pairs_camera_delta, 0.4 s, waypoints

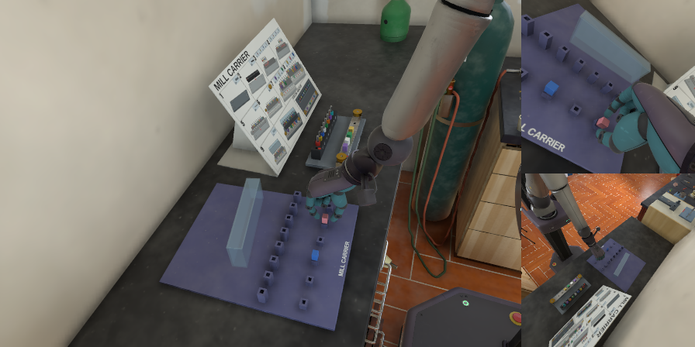R 145 95 801, 13 72 68, -95 -11 30, 11, tips 16 28 124, 15 66 125, 6 43 74, -10 40 66, -22 39 60. Base. Camera 673, -13 -72 -68

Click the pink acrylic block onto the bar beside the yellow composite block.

position x=+0 y=+0 z=+0 grip=-7 thumb thumb_x=+0 thumb_y=+5 thumb_z=+0 index index_x=+1 index_y=-6 index_z=+0 middle middle_x=+0 middle_y=+0 middle_z=+0 ring ring_x=+0 ring_y=+0 ring_z=+0 little little_x=+1 little_y=+0 little_z=-1 | base forward=+0 left=+0 turn_left=+0.0
